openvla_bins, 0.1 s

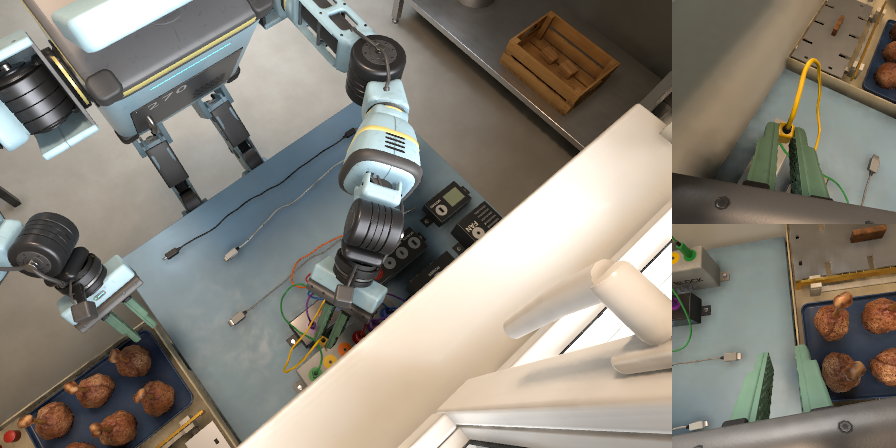R -326 173 779, 39 69 61, -70 65 -29, 22. L -15 182 755, -33 86 40, -84 -46 28, 12. Base. Camera 991, 3 -39 -92

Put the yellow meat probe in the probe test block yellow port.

128 128 128 128 128 128 50 130 135 138 130 121 125 0 128 128 128
